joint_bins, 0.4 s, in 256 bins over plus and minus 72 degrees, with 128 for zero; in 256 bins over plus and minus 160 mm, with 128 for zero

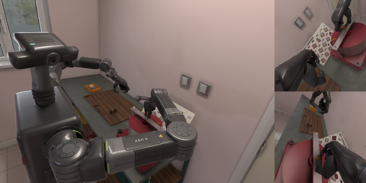R joints 95 25 -91 88 95 -55 -1, 501 19 282, 0 0 -100, 44 90 0, 7, tips 18 31 106, 18 62 108, 6 45 64, -10 42 57, -22 42 52. L joints 128 65 -121 111 96 -53 17, 465 269 332, 0 0 -100, -89 46 0, 15, tips 17 -26 106, 17 -68 108, 6 -44 74, -10 -40 66, -21 -39 60. Torso joints 381. Base. Camera -46 -549 812, 56 71 -43, 80 -59 8

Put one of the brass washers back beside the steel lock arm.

128 128 128 128 128 128 127 8 128 128 128 128 128 128 128 128 128 128 128 128 128 128 128 128 128 128 128 128 128 128 41 128 128 128 128 128 128 128 128 128 128 128 128 128 128 128 128 128 128 128
